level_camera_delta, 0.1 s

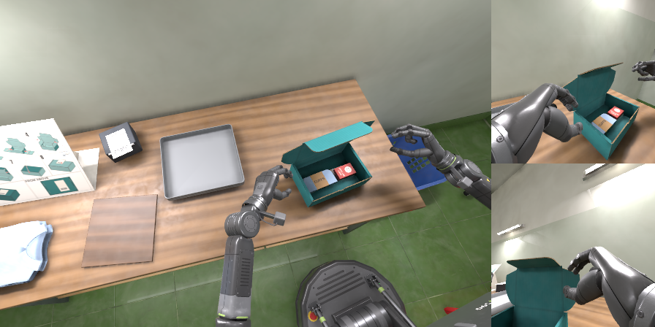R 464 710 412, -93 29 22, -9 -76 64, 31, tips 15 24 125, 24 70 126, 7 70 126, -10 41 66, -21 39 59. L 113 739 286, 67 69 27, 2 35 -94, 31, tips 15 -24 124, 23 -70 125, 7 -69 125, -10 -40 66, -21 -39 59. Base. Camera 910, -2 90 43, 100 3 0

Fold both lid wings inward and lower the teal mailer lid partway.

R501501516484507503500t500500500i500500500m500500500r500500500l500500500 L492497509499482489499t500500500r500500500l500500499 B500500500
